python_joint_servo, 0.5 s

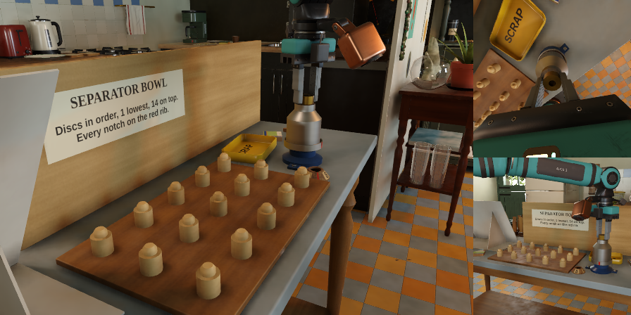R joints 61 3 95 0 81 165, 365 -554 149, 0 0 -100, -72 -69 0, 32. Camera 334 259 306, 21 -91 -35, -98 -22 -1
arm.servo_j([1.069, 0.058, 1.660, 0.001, 1.417, 2.883])
arm.gripper.move(0.032)

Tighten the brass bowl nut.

arm.servo_j([1.070, 0.057, 1.659, 0.001, 1.420, 2.883])
arm.gripper.move(0.044)
